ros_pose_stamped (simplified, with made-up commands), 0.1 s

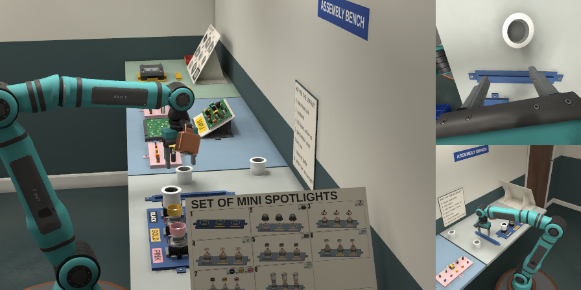R 422 46 101, 0 -1 -100, 99 17 0, 76. Base. Camera 118 -1952 858, 20 92 -33, 98 -21 -1
pose: {position: {x: 0.4218, y: 0.0463, z: 0.1008}, orientation: {x: 0.644, y: 0.765, z: -0.004, w: 0.001}}
gripper: {position: 0.0763}
base: {forward: 0.0000, left: 0.0000, turn_left: 0.000}

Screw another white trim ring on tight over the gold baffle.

pose: {position: {x: 0.4374, y: 0.0970, z: 0.0867}, orientation: {x: 0.515, y: 0.857, z: 0.000, w: -0.001}}
base: {forward: 0.0001, left: 0.0002, turn_left: 0.000}
